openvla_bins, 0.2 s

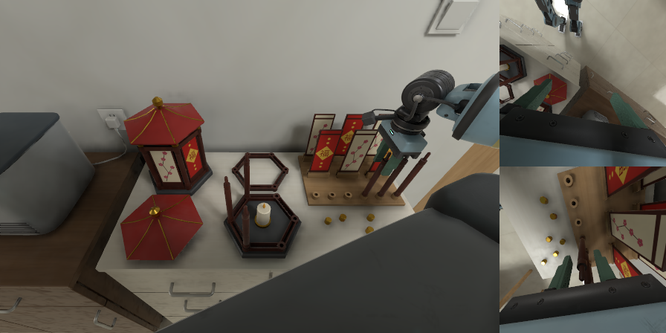R 357 -5 590, 0 70 72, 0 -72 70, 41. L -299 109 181, 0 70 71, -92 28 -27, 110. Base. Head -23 46. Camera 578, 0 -70 -72

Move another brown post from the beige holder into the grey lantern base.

128 128 128 128 128 128 27 128 128 128 128 128 128 255 128 128 128 128 128
